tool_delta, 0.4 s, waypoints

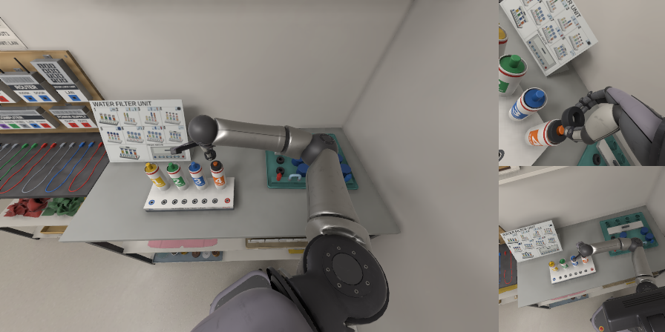R -142 435 404, 1 100 0, -22 0 98, 34, tips 13 14 104, 20 60 105, 5 62 105, -8 36 47. Base. Head -31 52. Camera 675, 0 78 62, 100 0 0

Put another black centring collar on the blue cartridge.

R569504515499501493485t501512498i499494499m500494498r500499501 B500500500
